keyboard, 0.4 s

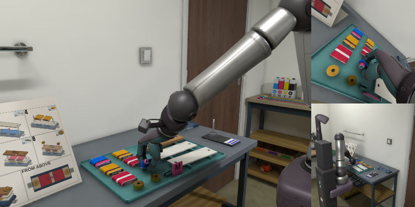R -17 339 662, 0 100 0, -65 0 76, 2, tips 18 46 117, 23 63 123, 6 63 122, -10 40 61, -21 40 55. Base. Camera 355, 0 21 98, 100 0 0

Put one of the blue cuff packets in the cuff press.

> d10 r43 w37 z40 thumb -2 -30 7 index 2 21 4 middle 1 19 4 ring 0 1 -3 little -1 0 -2
